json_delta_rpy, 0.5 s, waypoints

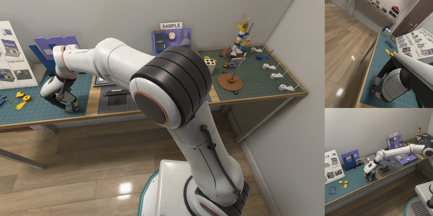R 355 626 23, 1 0 -100, -2 100 0, 10, tips 21 42 176, 22 85 178, 9 62 105, -14 57 93, -30 55 84. Base. Camera 12 165 581, 56 5 -83, 9 -100 0

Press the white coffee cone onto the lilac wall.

{"arm": {"position": {"x": 0.0, "y": 0.0, "z": -0.1}, "grip": 0.00, "thumb": {"thumb_x": 1.9, "thumb_y": 12.7, "thumb_z": -2.8}, "index": {"index_x": 1.5, "index_y": -9.5, "index_z": -2.6}, "middle": {"middle_x": 0.1, "middle_y": -0.6, "middle_z": -8.4}, "ring": {"ring_x": 0.1, "ring_y": 0.4, "ring_z": -8.2}, "little": {"little_x": 1.2, "little_y": 1.5, "little_z": -6.7}}, "base": {"forward": 0.0, "left": 0.1, "turn_left": 0.0}}
